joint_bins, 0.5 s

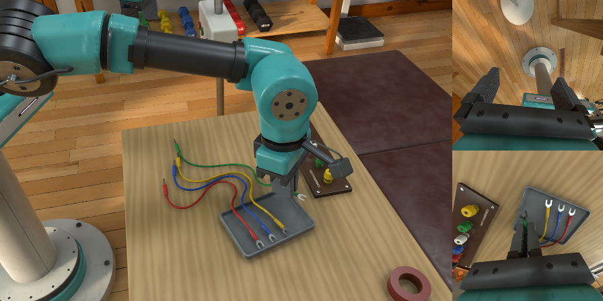R joints -12 73 35 -24 72 38, 868 -125 62, 11 -4 -99, -32 -95 0, 5. L joints -8 15 131 -31 41 33, 456 270 137, 0 0 -100, 0 -100 0, 94. Camera 876 -585 562, -17 71 -68, 97 23 -1

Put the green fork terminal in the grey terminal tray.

131 133 114 129 137 131 0 128 128 128 128 128 128 255
